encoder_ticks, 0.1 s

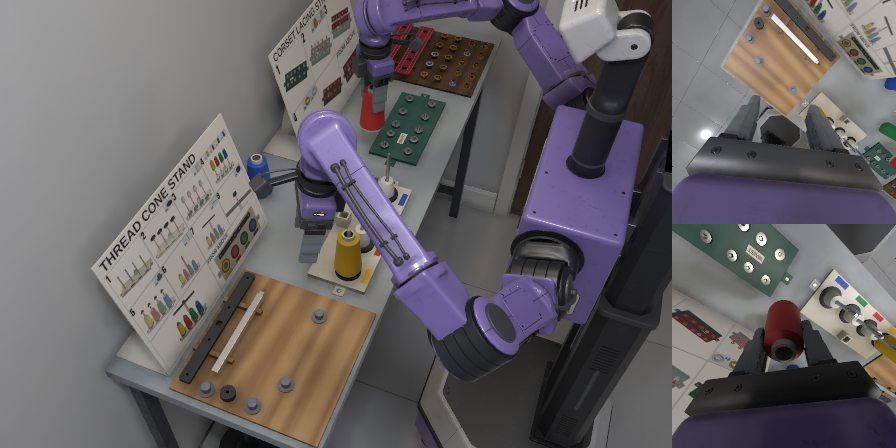R joints 124 35 75 87 -22 -120 45, 516 -153 201, 0 0 -100, -72 70 0, 49. L joints 162 59 51 96 63 138 6, 441 365 313, 15 9 -98, 50 -86 0, 64. Torso joints 584. Base. Camera 123 988 1131, 26 -61 -75, -92 -39 0
3462,2448,2901,3041,1798,687,2561,49,3892,2722,2627,3139,2767,3619,2116,64,584,0,0,2048

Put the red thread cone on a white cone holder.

3485,2347,2923,3013,1849,686,2596,42,3892,2723,2627,3139,2767,3618,2116,64,584,0,0,2048
